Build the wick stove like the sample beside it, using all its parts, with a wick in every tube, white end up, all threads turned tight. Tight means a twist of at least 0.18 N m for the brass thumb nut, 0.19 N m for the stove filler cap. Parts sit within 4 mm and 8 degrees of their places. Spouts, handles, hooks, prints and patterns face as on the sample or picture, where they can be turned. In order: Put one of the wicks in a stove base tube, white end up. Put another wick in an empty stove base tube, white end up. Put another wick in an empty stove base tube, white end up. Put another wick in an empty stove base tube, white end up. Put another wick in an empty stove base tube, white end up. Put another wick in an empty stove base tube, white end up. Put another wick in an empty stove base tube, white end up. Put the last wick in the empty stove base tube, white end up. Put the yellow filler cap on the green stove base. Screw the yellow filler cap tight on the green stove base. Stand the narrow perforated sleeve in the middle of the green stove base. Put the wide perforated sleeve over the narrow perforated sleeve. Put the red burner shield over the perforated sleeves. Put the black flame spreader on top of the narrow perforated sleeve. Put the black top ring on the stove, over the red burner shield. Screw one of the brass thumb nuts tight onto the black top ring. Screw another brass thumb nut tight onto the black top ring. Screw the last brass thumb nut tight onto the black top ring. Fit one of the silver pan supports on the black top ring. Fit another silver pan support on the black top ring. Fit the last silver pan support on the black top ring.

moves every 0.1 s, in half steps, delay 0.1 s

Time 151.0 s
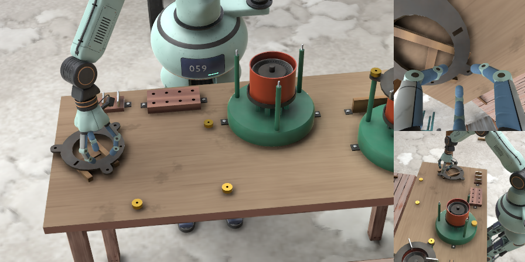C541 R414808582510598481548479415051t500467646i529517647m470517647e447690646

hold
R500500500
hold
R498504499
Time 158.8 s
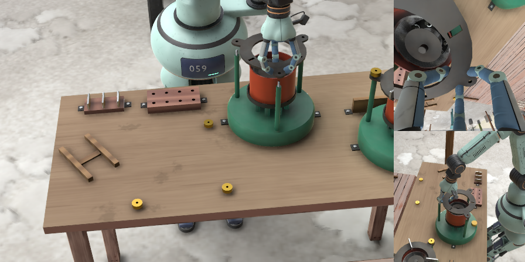C541 R539760608500598481506481402034t500473645i521512645m480512645e498654684

hold
R500498500
R500500500
hold
R500498500
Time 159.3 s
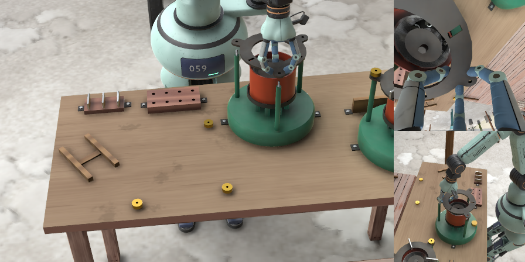C541 R539760608501598481506481402034t500473645i521512645m480512645e498654684

hold
hold
R500506500502500497500
R500516500
R499518502502500497500
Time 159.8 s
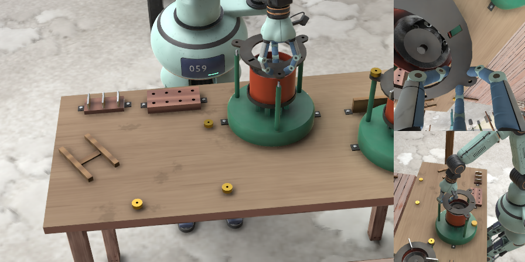C541 R539761608502598480506480402034t500473645i521512645m480512645e498654683

R500512500
R499508502
R499508502
R499508502t500532481m533481478
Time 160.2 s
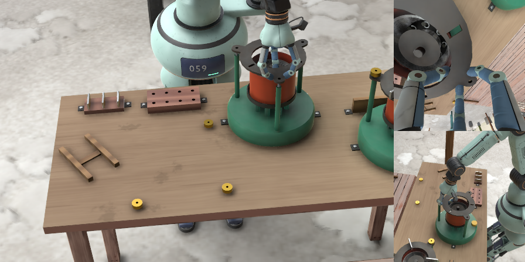C541 R539765608503598480506480402034t500473645i521512645m480512645e499655682

R500506500
R500502500
hold
R499498502
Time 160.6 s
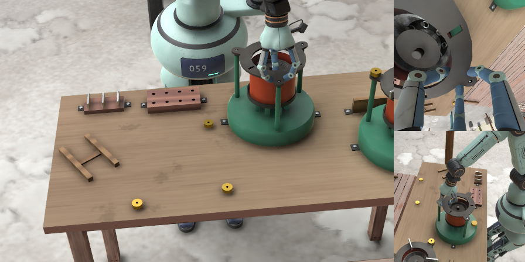C541 R539767608503598480506480402034t500473645i520512645m480512645e499655681

hold
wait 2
R500504500
R500510500
R500510500
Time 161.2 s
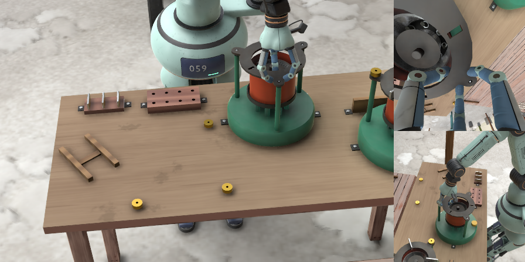C541 R539768608503598480506480402034t500473645i520512645m480512645e499655681

R500506503
R500502503
Rt500532481i467482479
hold
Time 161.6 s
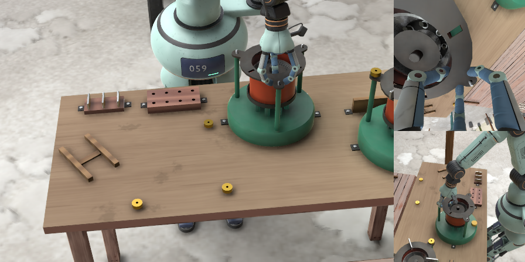C541 R539770608503598480506480402034t500473645i520512645m480512645e500656680

hold
R500498500500500500500t500517492i482490491m518489491
Rt500499500i500499500m501500500
R499496502t500498500i501501500m499501500
